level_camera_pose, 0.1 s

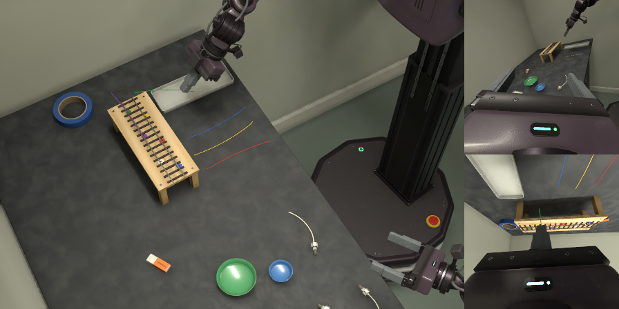R -166 1598 1205, -58 75 -33, 53 3 -85, 0. L 303 1539 692, -87 7 49, 47 41 78, 110. Base. Camera 2604, -2 85 53, 100 3 0
R458899551442575467553503415000 L576885423413507549547541578110 B500500500

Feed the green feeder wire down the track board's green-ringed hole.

R446897552434564462553504415000 L576885423413507548547541578110
